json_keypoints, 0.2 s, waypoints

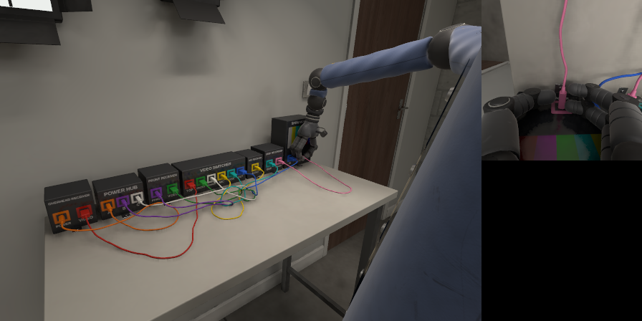R 840 -648 39, 12 10 -99, -4 99 10, 16, tips 0 -21 159, 15 19 160, -15 16 158. Base. Camera 82 250 423, 77 -55 -33, -58 -81 0
{"arm": {"points": [825.9, -660.9, 158.0, 840.6, -666.4, 37.7, 839.3, -630.4, 41.3], "thumb": [0.0, -21.1, 158.5], "index": [15.2, 19.2, 160.2], "middle": [-15.2, 16.1, 158.3]}, "base": [0.0, 0.0, 0.000]}

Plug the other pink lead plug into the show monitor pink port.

{"arm": {"points": [801.1, -650.7, 191.4, 815.6, -659.8, 70.7, 814.1, -617.0, 74.9], "thumb": [0.0, -21.4, 158.8], "index": [15.2, 21.2, 160.2], "middle": [-15.2, 26.1, 161.3]}, "base": [-0.3, 0.1, -0.001]}
